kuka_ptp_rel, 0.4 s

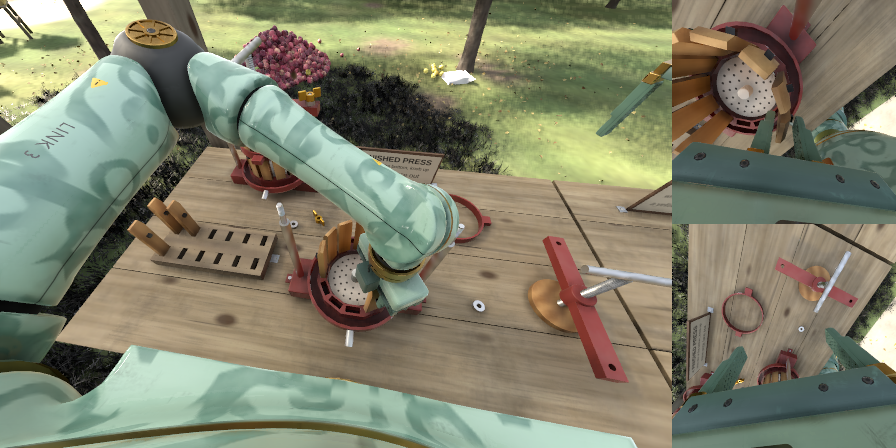R joints 134 60 -112 91 -116 125 -139, 471 -384 1172, 0 0 -100, -83 -56 0, 110. L joints 106 2 -105 117 117 -87 79, 288 -41 970, 0 1 -100, -86 -50 0, 26. Torso joints 340. Base. Head 9 54. Camera 138 11 1367, 58 9 -81, 15 -99 0

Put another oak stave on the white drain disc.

R: PTP_REL {A1 -0.27, A2 -0.07, A3 0.05, A4 0.02, A5 0.05, A6 -0.22, A7 0.20}
L: PTP_REL {A1 8.14, A2 5.80, A3 4.28, A4 4.13, A5 10.15, A6 -1.40, A7 2.51}
SET_torso({t1 1.2})
